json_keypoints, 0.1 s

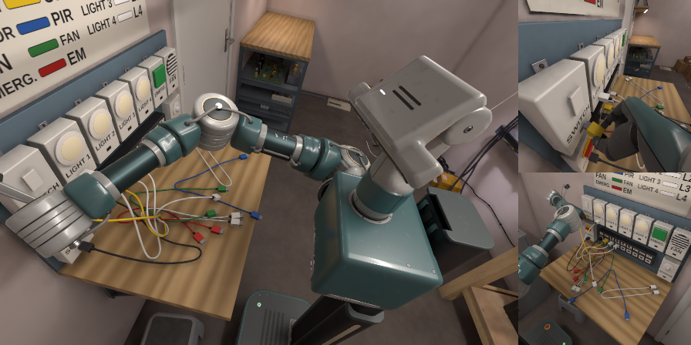R 650 67 250, 57 0 -82, -1 -100 0, 8, tips 20 31 124, 15 62 126, 6 45 62, -10 43 56, -22 42 51. Base. Camera 253 312 738, 3 -71 -71, -97 -19 15
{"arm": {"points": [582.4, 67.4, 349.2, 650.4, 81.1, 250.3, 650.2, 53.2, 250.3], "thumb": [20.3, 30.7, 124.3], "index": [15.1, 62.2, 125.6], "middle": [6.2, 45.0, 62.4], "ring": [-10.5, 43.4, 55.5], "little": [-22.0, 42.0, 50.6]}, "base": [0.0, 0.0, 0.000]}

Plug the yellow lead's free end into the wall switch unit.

{"arm": {"points": [582.5, 67.7, 349.5, 650.4, 77.5, 250.5, 650.3, 57.5, 250.5], "thumb": [21.7, 54.7, 115.7], "index": [19.1, 38.5, 116.3], "middle": [6.1, 45.3, 63.2], "ring": [-10.7, 43.7, 55.3], "little": [-21.6, 41.9, 50.6]}}
